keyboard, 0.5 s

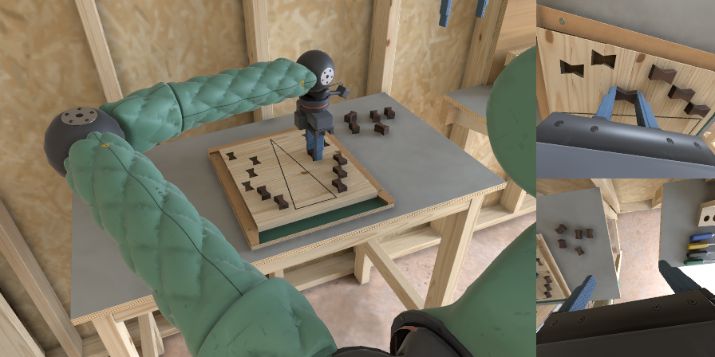R 464 362 1103, 0 100 0, 90 0 44, 110. L 76 595 883, 0 100 0, 34 0 -94, 33. Camera 641, -4 61 79, 100 6 0

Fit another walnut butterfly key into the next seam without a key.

R> a1 L> a1 r10 z15
